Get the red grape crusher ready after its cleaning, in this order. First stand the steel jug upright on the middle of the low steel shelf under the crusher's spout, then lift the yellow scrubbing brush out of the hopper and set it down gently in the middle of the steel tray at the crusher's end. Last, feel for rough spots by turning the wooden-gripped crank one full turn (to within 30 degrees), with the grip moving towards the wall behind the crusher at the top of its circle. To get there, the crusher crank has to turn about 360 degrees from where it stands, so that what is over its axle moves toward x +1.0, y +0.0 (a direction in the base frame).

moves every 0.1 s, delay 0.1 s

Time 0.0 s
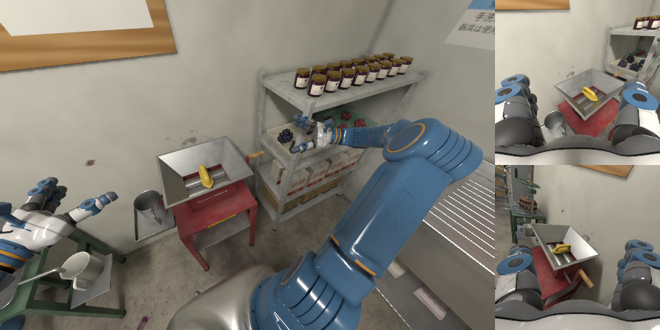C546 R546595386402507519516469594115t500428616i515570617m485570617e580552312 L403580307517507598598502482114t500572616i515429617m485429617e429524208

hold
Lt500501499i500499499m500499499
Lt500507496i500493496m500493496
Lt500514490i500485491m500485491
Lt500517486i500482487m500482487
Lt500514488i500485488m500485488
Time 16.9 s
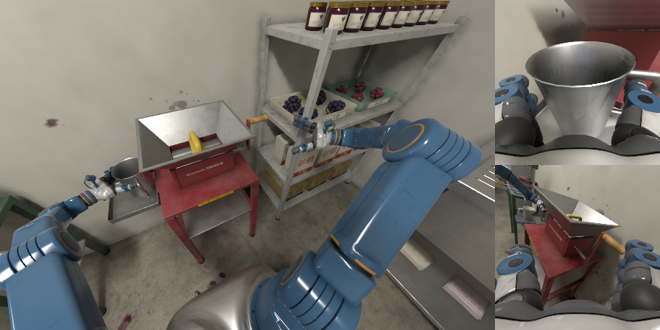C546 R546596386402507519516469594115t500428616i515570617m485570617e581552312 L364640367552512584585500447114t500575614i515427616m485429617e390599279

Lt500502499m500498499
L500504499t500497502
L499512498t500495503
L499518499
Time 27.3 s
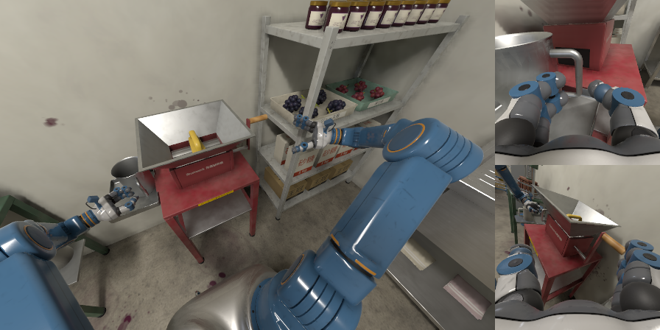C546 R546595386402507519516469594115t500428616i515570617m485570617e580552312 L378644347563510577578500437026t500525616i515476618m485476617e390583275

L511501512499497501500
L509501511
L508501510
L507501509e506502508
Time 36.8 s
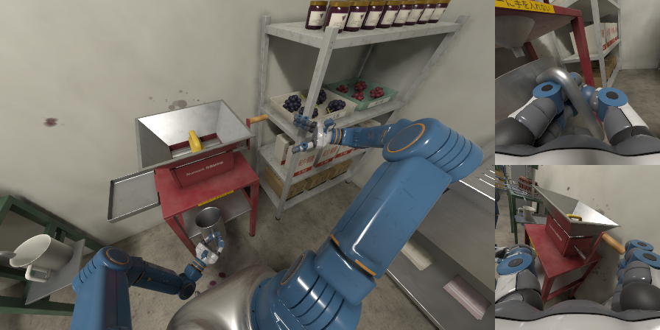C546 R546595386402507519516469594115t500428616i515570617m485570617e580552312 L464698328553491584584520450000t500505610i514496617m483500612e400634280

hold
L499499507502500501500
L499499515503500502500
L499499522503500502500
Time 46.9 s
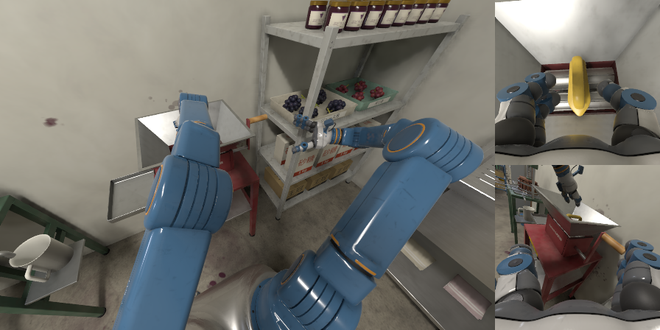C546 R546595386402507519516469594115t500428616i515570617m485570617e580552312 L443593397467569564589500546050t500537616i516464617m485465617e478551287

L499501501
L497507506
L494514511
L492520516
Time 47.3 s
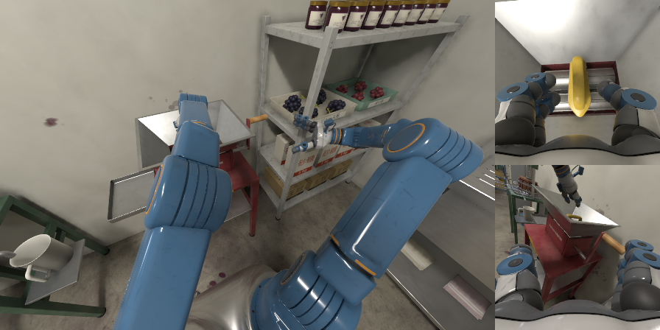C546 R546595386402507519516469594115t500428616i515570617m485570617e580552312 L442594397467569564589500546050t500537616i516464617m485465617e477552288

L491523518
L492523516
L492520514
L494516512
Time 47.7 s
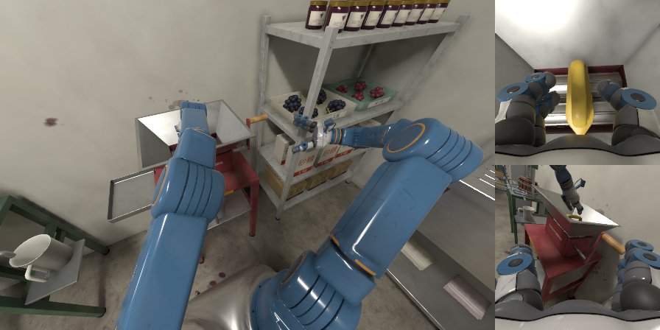C546 R546595386402507519516469594115t500428616i515570617m485570617e580552312 L438604405466569564589500546050t500537616i516464617m485465617e473560295

L495515510t500497500i500503500m500503500
L496514508t500495500i500505500m500505500
L497511506t500495500m500505500
L499506503t500495500i500505500m500505500
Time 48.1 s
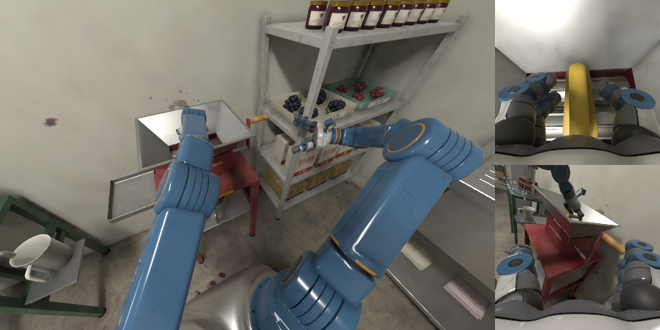C546 R546595386402507519516469594115t500428616i515570617m485570617e580552312 L436610409467569564589500546048t500536616i516465617m485466617e470567299

Lt500495500i500505500m500505500
Lt500495500i500505500m500505500
Lt500495500i500505500m500505500
Lt500495500i500505500m500505500
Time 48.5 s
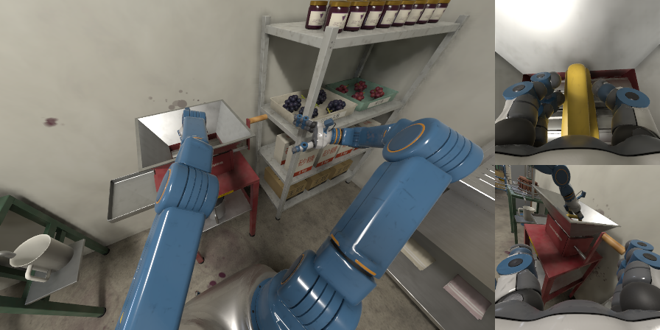C546 R546595386402507519516469594115t500428616i515570617m485570617e580552312 L435613411467569564589500546035t500530616i516471617m485472618e469568300

Lt500495500i500505500m500506500
Lt500495500i500505500m500506500
Lt500495500i500505500m500506500
Lt500495500i500506500m500506500
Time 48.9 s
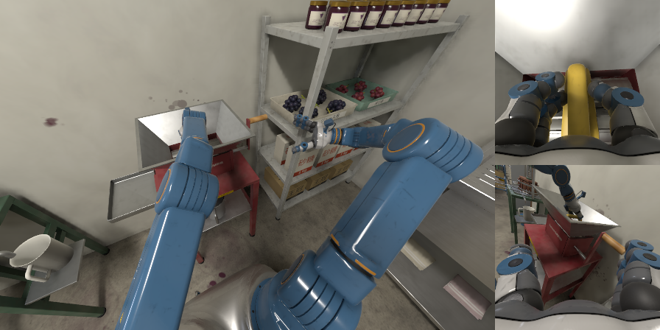C546 R546595386402507519516469594115t500428616i515570617m485570617e580552312 L435613411467569564589500546025t500524616i516476618m485477618e469568300

Lt500499500i500506500
Lt500501500i500506500m500501499
Lt500498499i500501499m500503498
L500499500t500489495i499506496m501509495
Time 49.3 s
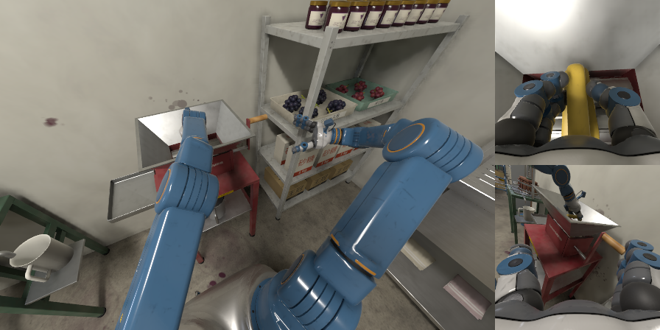C546 R546595386402507519516469594115t500428616i515570617m485570617e580552312 L435613410467569564589500546019t500523617i516481618m484480619e469568300

L500494500t500481489i499512492m501516492
L500488500t500477484i499517489m501520488
L500483499t500479485
L500481499t500481487i499519488
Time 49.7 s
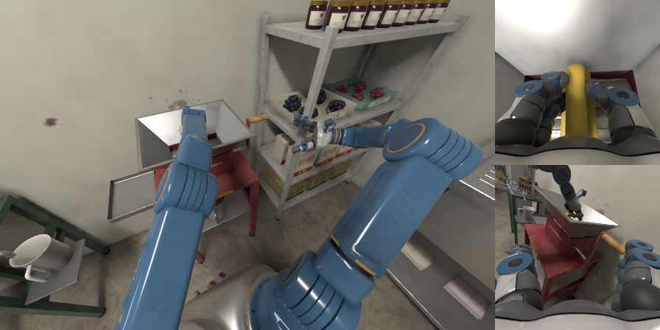C546 R546595386402507519516469594115t500428616i515570617m485570617e580552312 L435611411467569564589500546015t500519615i516481617m484481618e469568300

L500481500t500482488m503520488
L500484499
L500490499
hold
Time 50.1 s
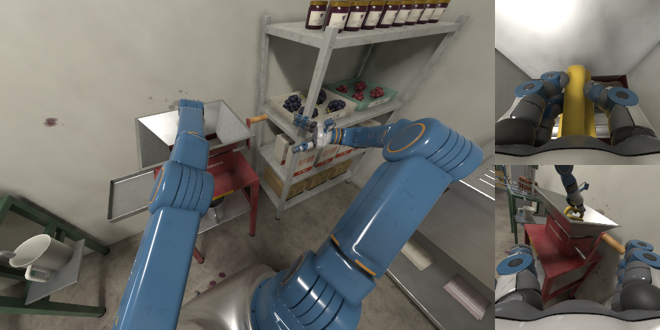C546 R546595386402507519516469594115t500428616i515570617m485570617e580552312 L435603410467569564589500546013t500518614i516481618m483482618e467566299

hold
hold
L499491499
L497482498
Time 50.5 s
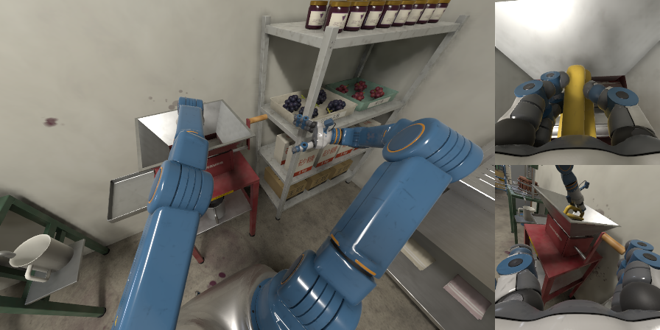C546 R546595386402507519516469594115t500428616i515570617m485570617e580552312 L435602410467569564589500546013t500518614i516481618m483482618e467566299

L489475495500501500500
L480473491500502500500t500483489i498520487m504520488
L471471487500503500500
L466470485500503500500
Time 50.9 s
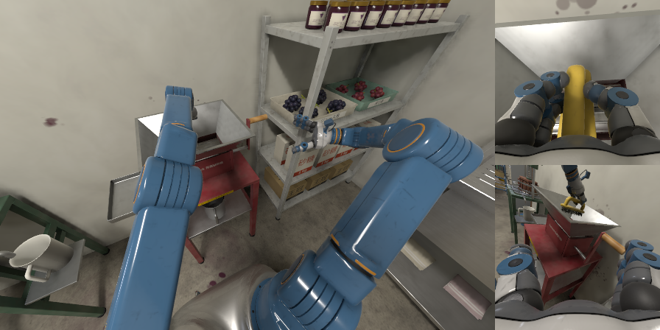C546 R546595386402507519516469594115t500428616i515570617m485570617e580552312 L429591408468569565590500544013t500518614i516481618m483482618e464561298

L464469484500503500500
L464471483499504500500
L462473482500504500500m505520487
L460476482500504500500
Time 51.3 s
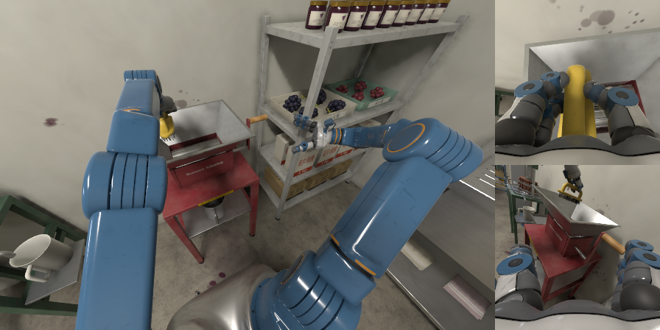C546 R546595386402507519516469594115t500428616i515570617m485570617e580552312 L413579401471569566592501539013t500518614i516481618m483482618e454552292

L458480482500504500500
L457483482500504500500
L457487480500504500500
L456492480500504500500
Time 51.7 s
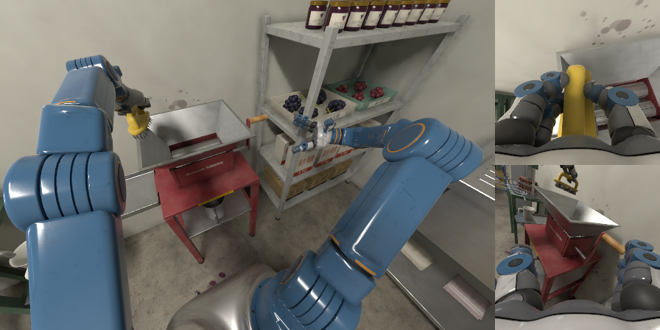C546 R546595386402507519516469594115t500428616i515570617m485570617e580552312 L395571393475569568594500533013t500518614i516481618m483482618e441547287

L456501480500503500500
L459511480500502500500
L466524482500500500500i497520486m506520487e487497491
L474533485500498500500e493497494
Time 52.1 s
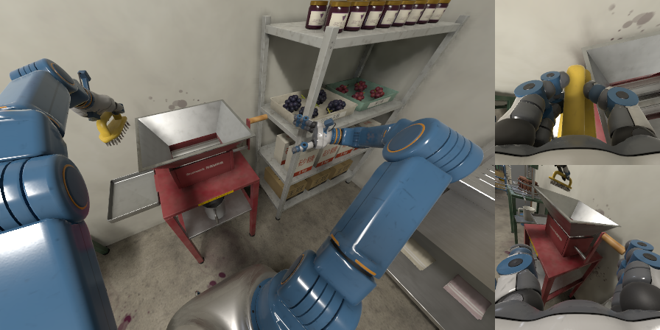C546 R546595386402507519516469594115t500428616i515570617m485570617e581552312 L376573384478569569596500530013t500518614i516481617m483482618e430546282

L482540489500497500500
L488543491500497500500
L490544492500496500500
L491544492500496500500
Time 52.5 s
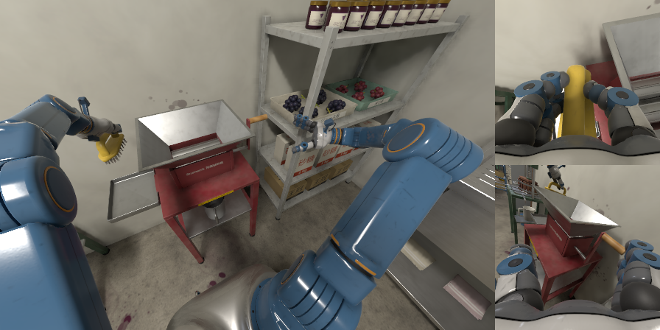C546 R546595386402507519516469594115t500428616i515570617m485570617e580552312 L369591380475569568594500534013t500518614i516481617m483482618e427545280

L491545492499496500500t500484490m507520487
L491545492499496500500
L491545492500496500500
L491544492500496500500
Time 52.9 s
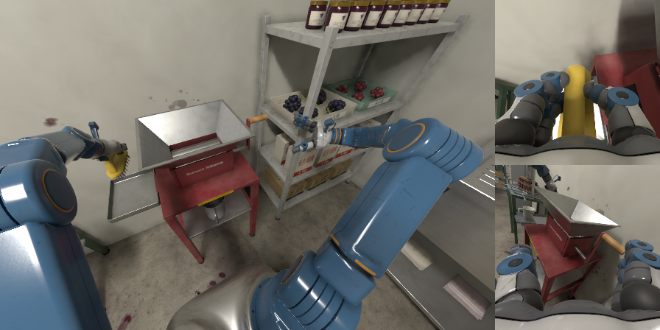C546 R546595386402507519516469594115t500428616i515570617m485570617e580552312 L365609377472569566592501539014t500518614i516481617m483482618e424547281

L492541492500496500500
L493538493500496500500
L494530494500497500500
L495522496500498500500i496521486
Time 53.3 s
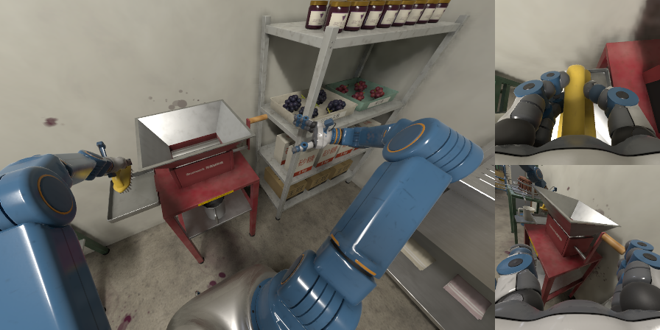C546 R546595386402507519516469594115t500428616i515570617m485570617e580552312 L361629373467569564589500545014t500518614i516481617m484482618e418553282

L498512497
hold
hold
hold
hold
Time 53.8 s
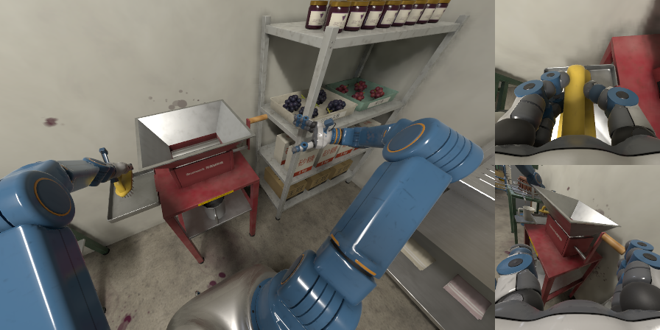C546 R546595386402507519516469594115t500428616i515570617m485570617e580552312 L360634373467569564589500546014t500518614i516482617m484482618e415555283

hold
L500510500
L500521500i495521485m508520486
L499525499
L500521499
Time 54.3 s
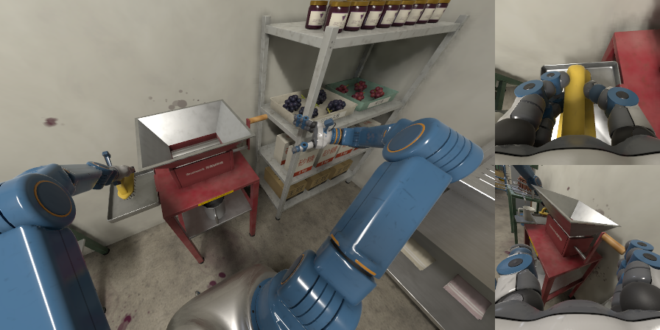C546 R546595386402507519516469594115t500428616i515570617m485570617e580552312 L360640373467569564589500546014t500518614i516482617m484482618e413558283

L501515499
L500511500
L500508500
L500506500t500488493i496517489m504517490
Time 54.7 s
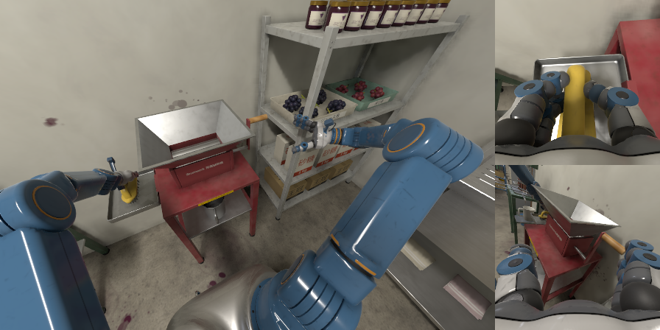C546 R546595386402507519516469594115t500428616i515570617m485570617e580552312 L360646373467569564589501546014t500518614i516482617m484482618e409562284

Lt500496498i498506497m502506497
L500502499t500501500i500499500m500499500
Lt500501500i500498500
Lt500501499i500497500m501499499
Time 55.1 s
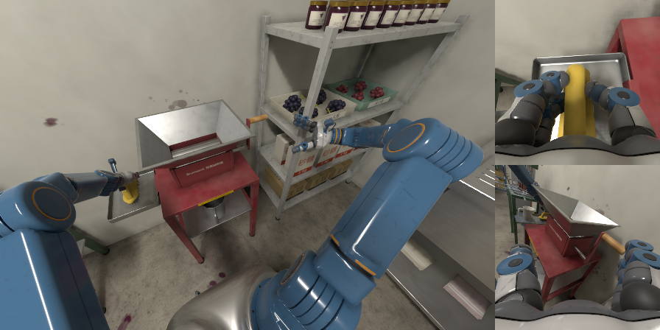C546 R546595386402507519516469594115t500428616i515570617m485570617e580552312 L360648373466569564589501546017t500520615i517481617m483481618e408563284

Lt500502499i499497500m501498499
Lt500506500i499493500m501493499
Lt500514501i498486500m502486499
Lt500515501i498485500m501485499
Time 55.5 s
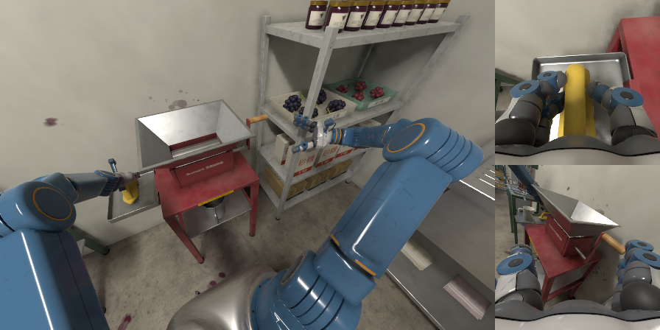C546 R546595386402507519516469594115t500428616i515570617m485570617e580552312 L360648373467569564589501546024t500524614i516477617m484477617e408563284

Lt500510501i499490500m501490500
hold
hold
hold
hold
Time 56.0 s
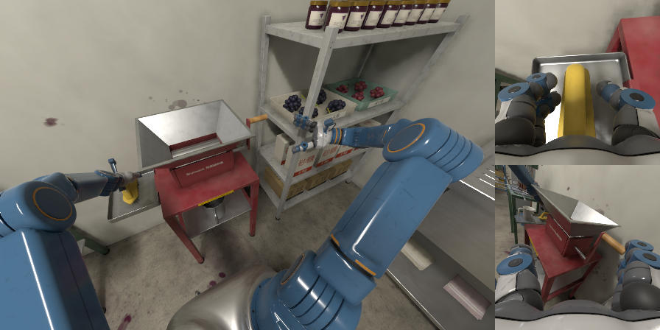C546 R546595386402507519516469594115t500428616i515570617m485570617e580552312 L360648373467569564589500546048t500536616i515465617m485465617e408563284

R499500500497502499500t500504500i500495500m500495500 L502490496
R499500501493505498500t500511500i500489500m500489500 L504479493
R498499500490508498500t500511500i500489500m500489500 L505469490
R498499501487509497500t500510499i500490499m500490499 L506465489
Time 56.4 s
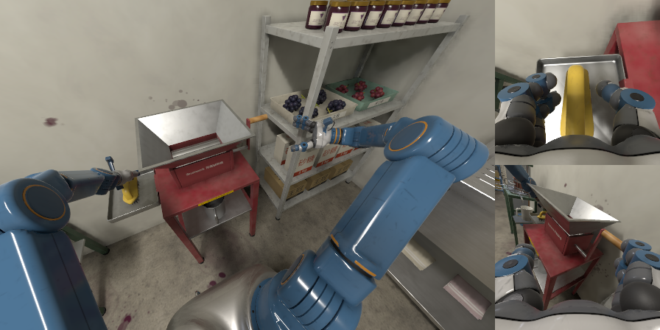C546 R546595387403510524520475595105t500435617i515563618m485563618e580550311 L361642371467569564589500546048t500536616i515465617m485465617e410560282

R497499501486510496500t500510499i500490499m500490499 L506460488
R497499501486510496500t500511500i500489500m500489500 L507457487
R497499501485511496500t500511500i500488500m500488500 L507457486
R497499502485511496500t500512500i500488500m500488500 L506459487
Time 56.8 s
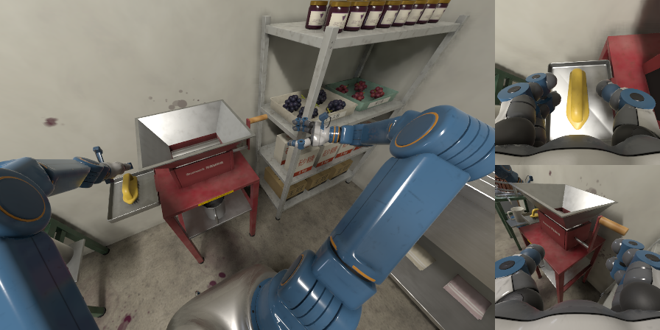C546 R544595387409521534534494594082t500447616i515551617m485551617e575543306 L364624365467569564589500546048t500536616i515465617m485465617e417547276

R496498502485511496500t500511500i500488500m500488500 L505464489
R497499502485510496500t500511500i500489500m500489500 L505470491
R497499501485510497500t500503500i500497500m500497500 L504477493
R497499502485511496500t500511497i500491498m500491498 L502483495
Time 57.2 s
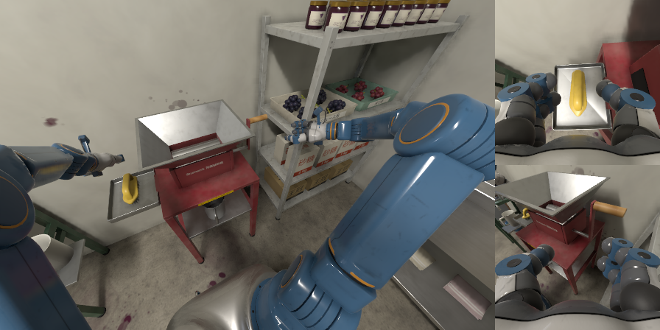C546 R543595388416535542549513586057t500459616i515539618m485539618e570537302 L366609361467569564589500546048t500536616i515465617m485465617e425538271

R496499502485511496500t500504500i500496500m500496500 L501491497
R497498502485511497500t500508498i500494499m500494499
R497499503485511498500t500500501i500500501m500500501
R496499505485512499500
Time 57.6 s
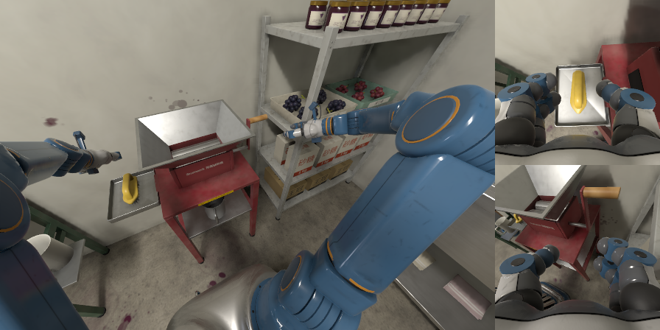C546 R541594389426549546563528572045t500466615i515534617m485534617e566533298 L367606360467569564589500546048t500536616i515465617m485465617e427536269

R495499506486513500500
R494499507487513502500
R493500509487513505500t500499500
R493500511488514506500
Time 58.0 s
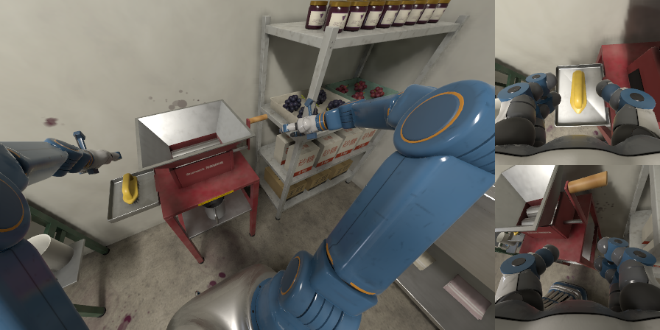C546 R539594392434558548574543552048t500464616i515535618m485535618e563531296 L367606360467569564589500546048t500536616i515465617m485465617e427536269

R493500512490514507500
R492499513491514509500
R492499513492514509500
R492500513493514509500
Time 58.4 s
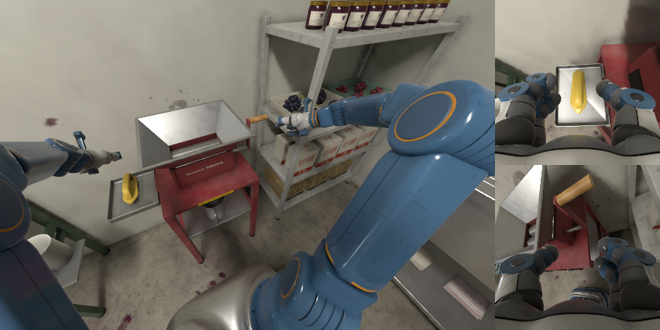C546 R536594398437558552577558528048t500464616i515535618m485535618e563531298 L367606360467569564589501546048t500536616i515465617m485465617e427536269

R492500513493515510500
R492500514492515510500
R492500514492514510500
R492499513493514509500
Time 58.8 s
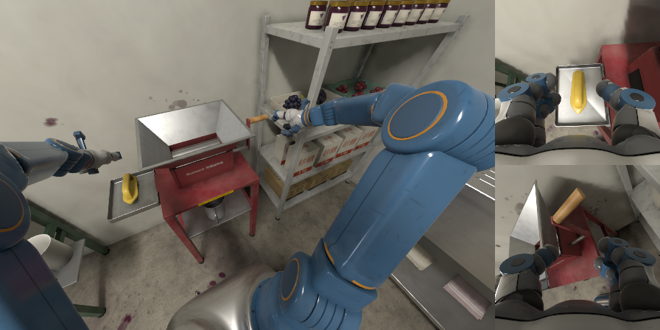C546 R532594404441556559571571503048t500464616i515535618m485535618e562532301 L367606360467569564589500546048t500536616i515465617m485465617e427536269

R492499513493514509500
R492500513493515510500
R493500514492515510500
R492500514492514509500
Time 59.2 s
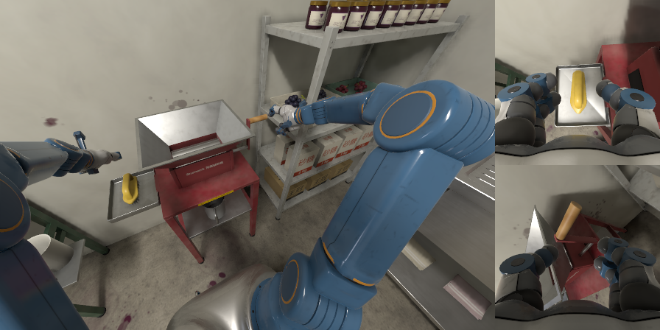C546 R528594410447554565558579481048t500464616i515535618m485535618e561533303 L367606360467569564589501546048t500536616i515465617m485465617e427536269

R492499514493514509500
R492499513493514509500
R493500512493514509500
R493499511494512508500
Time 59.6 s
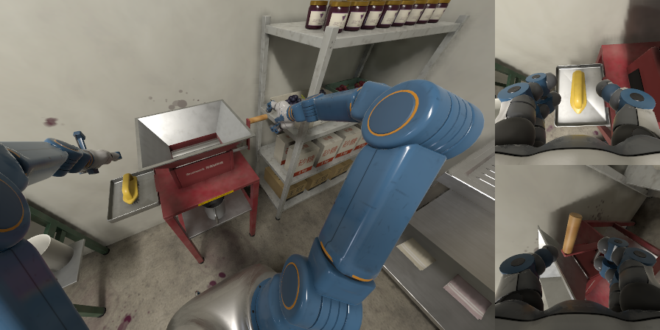C546 R525594416453555569540583461048t500464616i515535618m485535618e558534307 L367606360467569564589501546048t500536616i515465617m485465617e427536269

R494499509495510507500
R496500507496508505500
R498500504
R499499501499501501500
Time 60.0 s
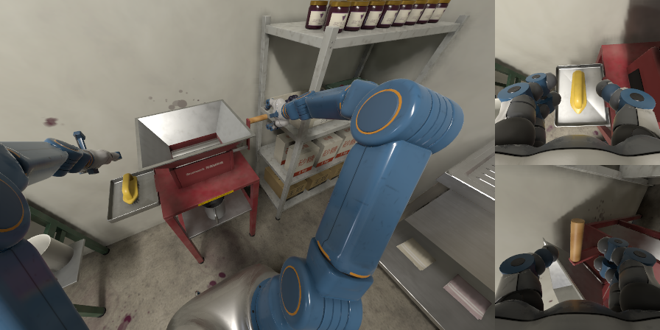C546 R522594419458556571526583450048t500464616i515535618m485535618e555535309 L367606360467569564589500546048t500536616i515465617m485465617e427536269

hold
hold
R495506508
R490513516
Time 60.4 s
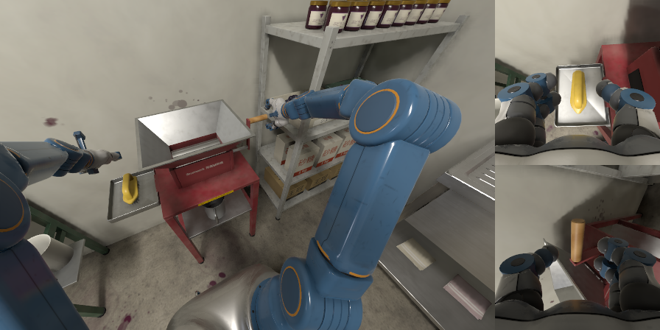C546 R522594420458556571526582450048t500464616i515535618m485535618e555535310 L367606360467569564589500546048t500536616i515465617m485465617e427536269

R487518522
R487518523
R487517521
R488515519t500503500i500496500m500496500
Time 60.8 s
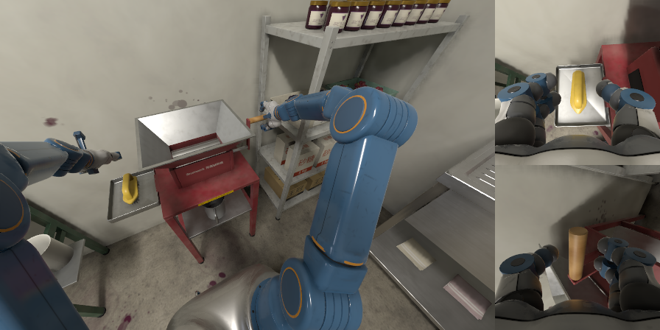C546 R517602429458557571526582450048t500464616i515535618m485535618e552541319 L367606360467569564589500546048t500536616i515465617m485465617e427536269

R491513517t500508500i500491500m500491500
R493510513t500512500i500487500m500487500
R496505507t500512500i500487500m500487500
R498501502t500510500
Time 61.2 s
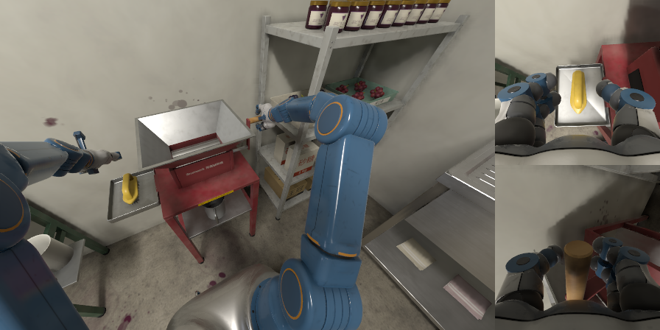C546 R513607436457557571526582450032t500472616i515527618m485527618e548547326 L367606360467569564589501546048t500536616i515465617m485465617e427536269

Rt500506497i500493497m500493497
Rt500502500i500496499m500496499
Rt500502499i500497499m500497499
Rt500509496i500492497m500492497
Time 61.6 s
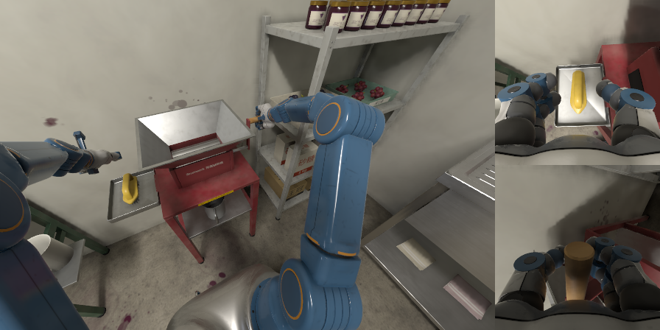C546 R512607436458557571526582450017t500479615i515519617m485519617e548548327 L367606360467569564589500546048t500536616i515465617m485465617e427536269

Rt500501500i500499500m500499500
Rt500501499i500498499m500498499
Rt500506497i500494497m500494497
Rt500498501i500502501m500502501
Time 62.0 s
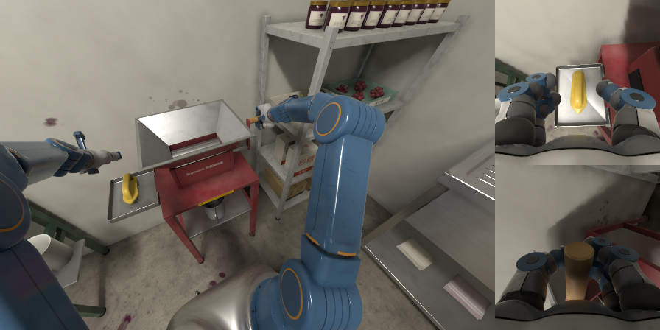C546 R512607436458557571526582450011t500482614i515516616m485516616e548548327 L367606360467569564589500546048t500536616i515465617m485465617e427536269

R500499501t500503499i500497499m500497499
R497500507502501500500t500507496i500494497m500494497
R493501515503502500500t500510494i500492495m500492495
R489503523505502501500t500496504i500504503m500504503
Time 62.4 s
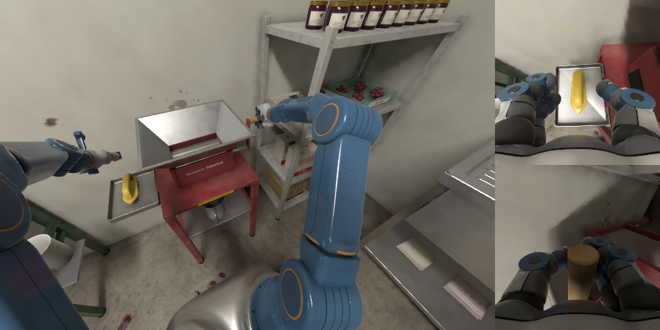C546 R511608438458555572525583451001t500487611i515511614m485511614e547548328 L367606360467569564589500546048t500536616i515465617m485465617e427536269

R485506529506502502500t500494504i500504503m500504503
R483512534507503502500t500492505i500508504m500508504
R481519537508503502500i500505502m500505502
R481529537509503503500 L500500501
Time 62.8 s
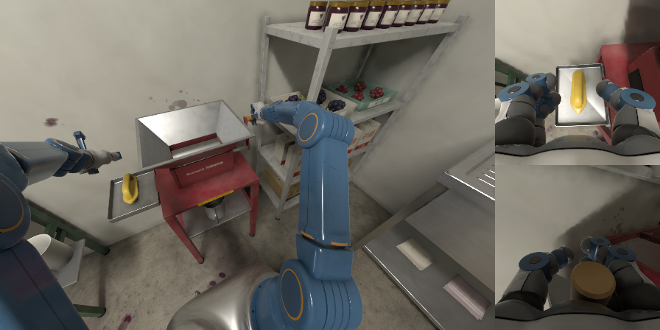C546 R505611452460548578522588458009t500483615i515515616m485515616e543558336 L367606360467569564589500546048t500536616i515465617m485465617e427536269

R484532533509503503500
R487536527508503503500t500499501
R489540523508502503500
R492550516507501503500
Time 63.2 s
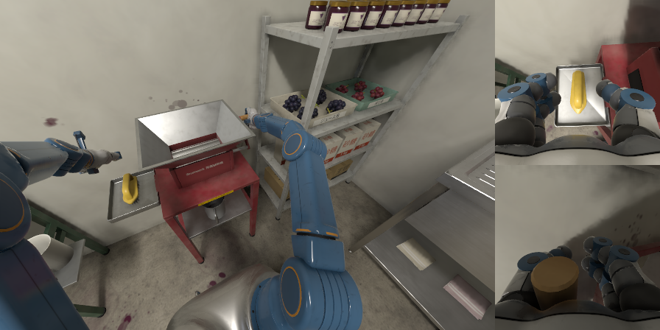C546 R497624465461536585517593468013t500481616i515517617m485517617e539581346 L367606360467569564589500546048t500536616i515465617m485465617e427536269

R497551512506502503500t500501500
R501549506505501502500
R504551499504500502500
R509551492t500506497
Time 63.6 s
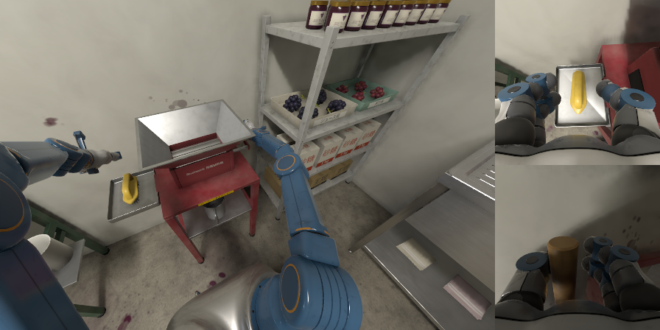C546 R495646468461530587514595474017t500478618i515517617m485517617e536607349 L367606360467569564589500546048t500536616i515465617m485465617e428536269

R510548486502499501500t500505497
R511544480501498501500t500505498
R513539476499498500500
R515533471498497500500
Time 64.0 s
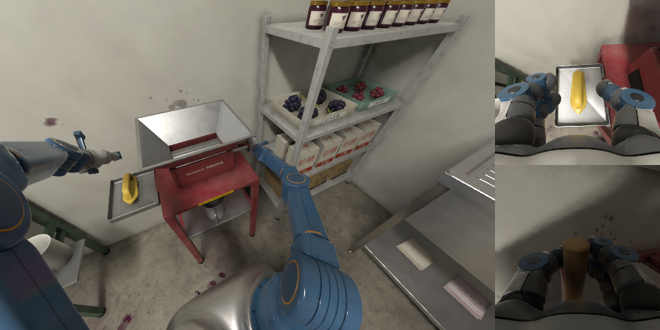C546 R499665463460528587513596475012t500482615i515517617m485517617e542626345 L367606360467569564589500546048t500536616i515465617m485465617e427536269

R516529466497497500500
R519525462495496499500t500501500
R520519460494496498500t500499500
R520512458493496498500e546488482
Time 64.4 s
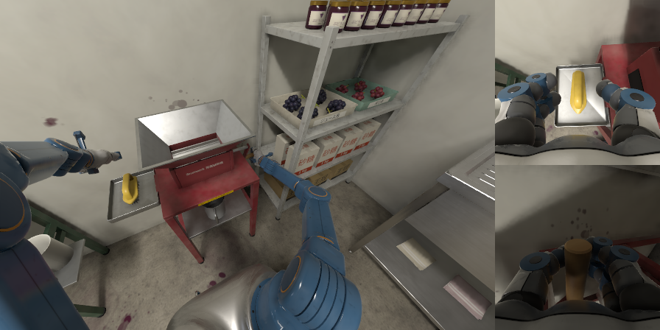C546 R507679447456534583516594470011t500484615i515517617m485517617e560636337 L367606360467569564589500546048t500536616i515465617m485465617e427536269

R520506457492496498500
R521499457491496498500
R521493457491496498500
R520485459491496498500
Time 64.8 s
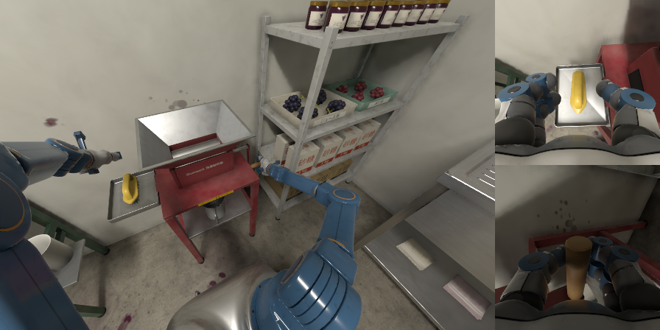C546 R516681428453545576521589460012t500482616i515517617m485517617e580628329 L367606360467569564589501546048t500536616i515465617m485465617e427536269

R519479461491496498500
R517472465491496498500t500500499m500499500
R515466469491497498500t500499500
R513460474492498498500t500500501m500497499
